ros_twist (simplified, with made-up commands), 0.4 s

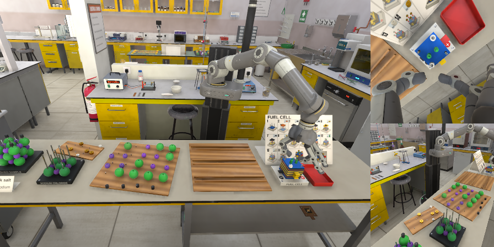R 593 488 158, 0 0 -100, 43 90 0, 27, tips 0 -26 158, 30 124 157, 0 24 160, -30 122 160. Base. Camera 1502 198 775, -83 -25 -49, -30 95 3

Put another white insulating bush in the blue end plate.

twist: {linear: {x: 0.001, y: -0.003, z: 0.000}, angular: {x: 0.00, y: 0.00, z: 0.00}}
gripper: {position: 0.027}
thumb: {thumb_x: 0.000, thumb_y: 0.000, thumb_z: 0.000}
index: {index_x: 0.000, index_y: 0.000, index_z: 0.000}
middle: {middle_x: 0.000, middle_y: 0.000, middle_z: 0.000}
ring: {ring_x: 0.000, ring_y: 0.003, ring_z: -0.004}
cmd_vel: {linear: {x: 0.000, y: 0.000}, angular: {z: -0.238}}
